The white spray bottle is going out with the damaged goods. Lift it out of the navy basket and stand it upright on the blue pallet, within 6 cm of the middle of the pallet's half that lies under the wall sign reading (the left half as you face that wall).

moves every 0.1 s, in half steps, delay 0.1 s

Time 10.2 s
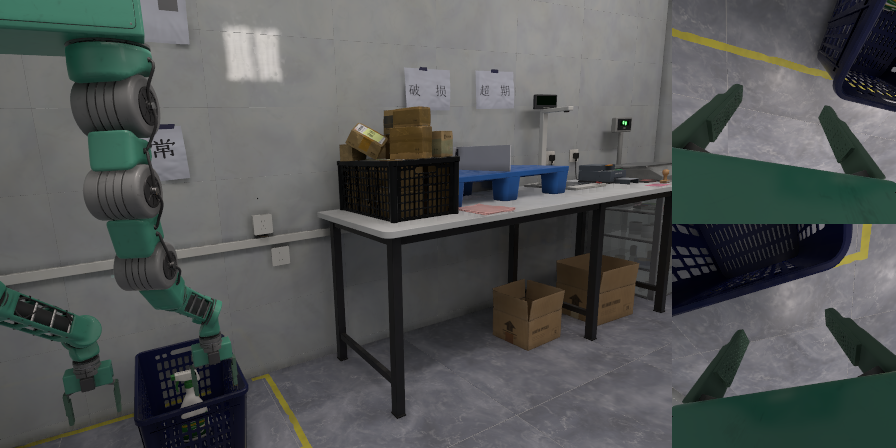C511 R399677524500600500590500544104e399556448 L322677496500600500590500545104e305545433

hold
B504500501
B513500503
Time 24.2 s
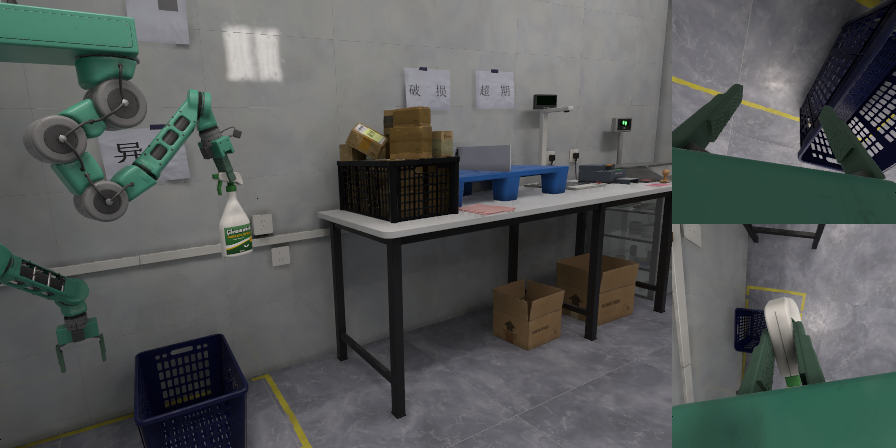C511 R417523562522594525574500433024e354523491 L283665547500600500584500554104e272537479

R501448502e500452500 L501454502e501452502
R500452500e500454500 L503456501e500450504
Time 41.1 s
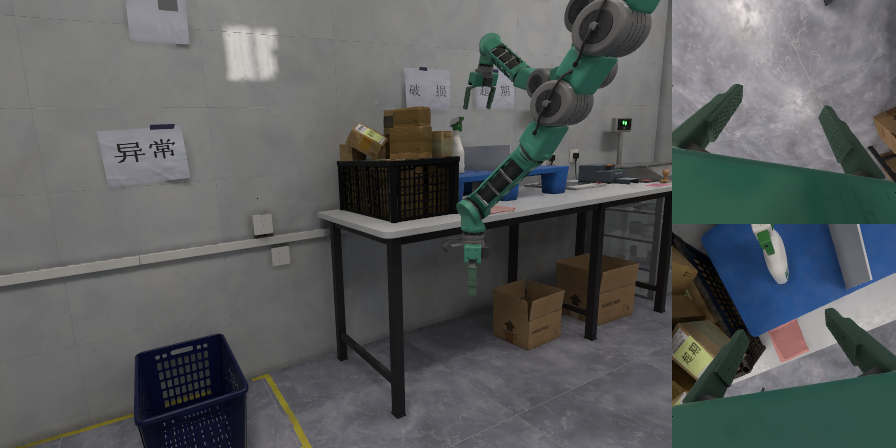C511 R657465699491594534597500526104e682456602 L602614544500600500533500594104e633482488

R513500452
R505502478
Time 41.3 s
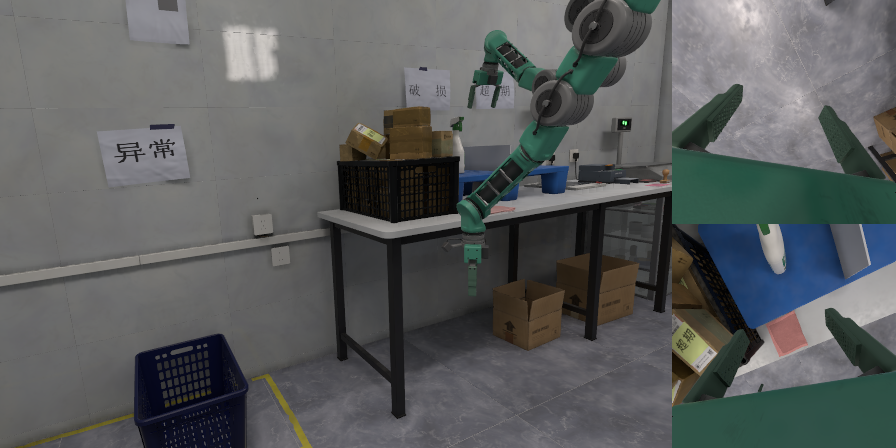C511 R659465692491594534597500526104e684458596 L602614544500600500533500594104e633482488

R501502494
hold
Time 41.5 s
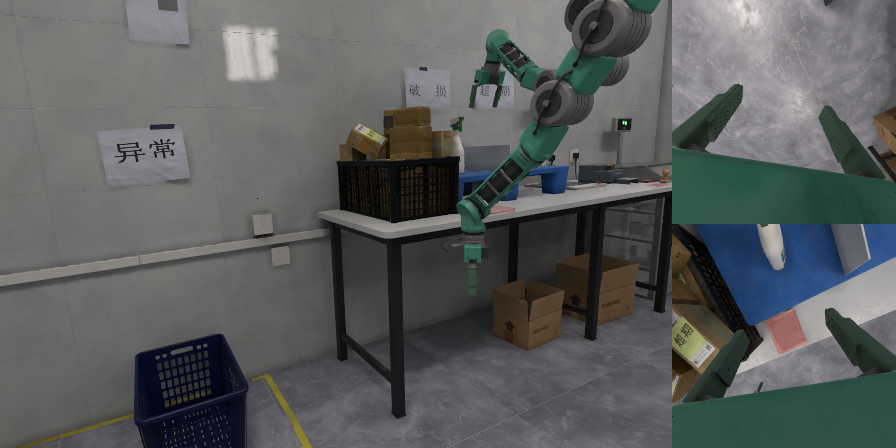C511 R659465690491594533597500526104e685459593 L602614544500600500533500594104e633482488

hold
hold
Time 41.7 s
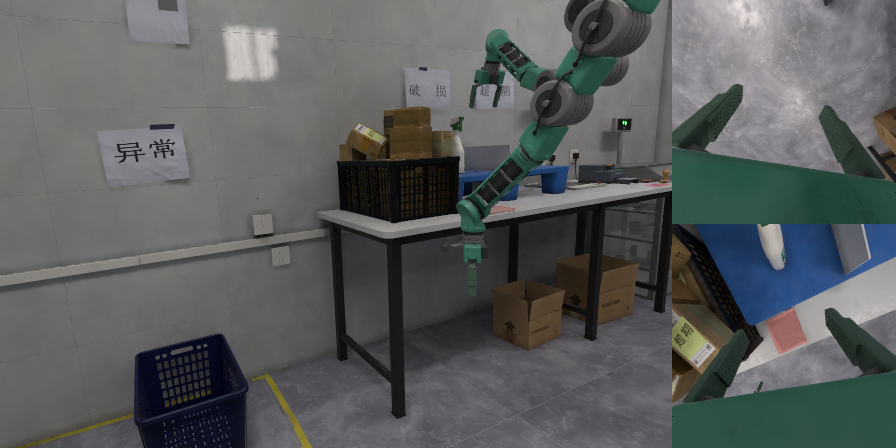C511 R659465690491594533597500526104e685459593 L602614545500600500533500594104e633482488

hold
hold
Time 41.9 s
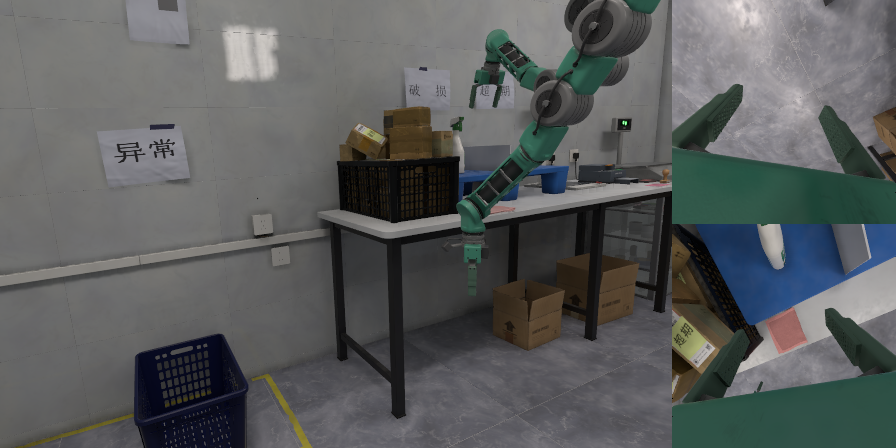C511 R659465690491594533597500526104e685458594 L602614544500600500533500594104e633482488

hold
hold
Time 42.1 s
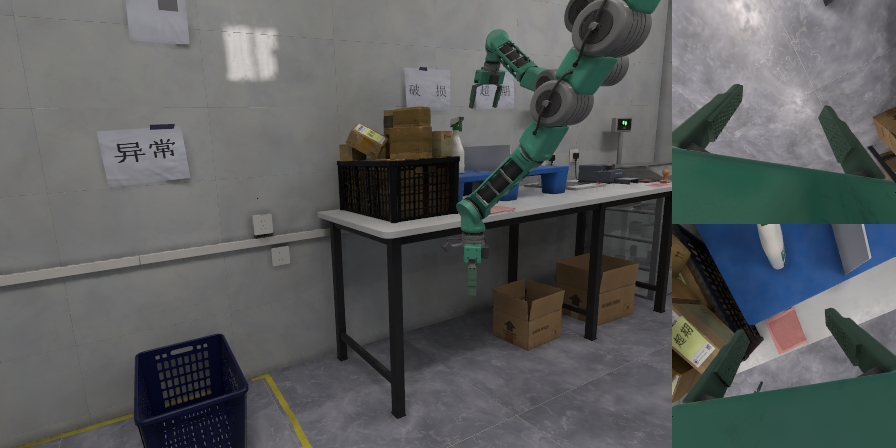C511 R659465690491594533597500526104e685458594 L602614544500600500533500594104e633482487

hold
hold
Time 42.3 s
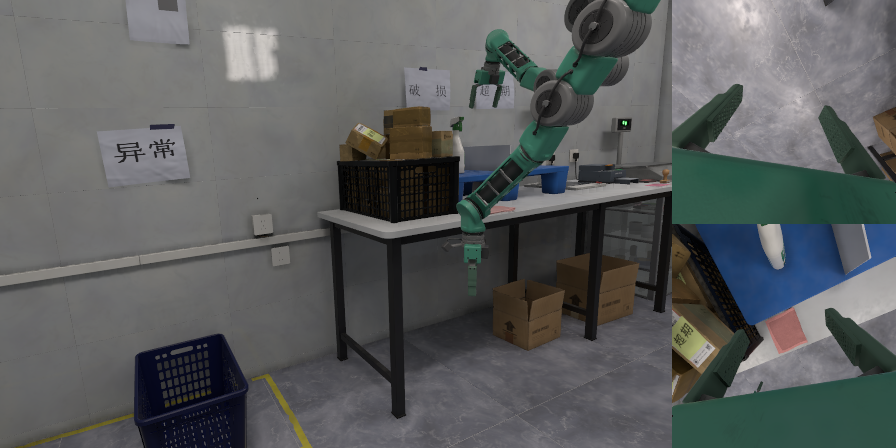C511 R659465690491594533597500526104e685458594 L602614544500600500533500594104e633482487

done
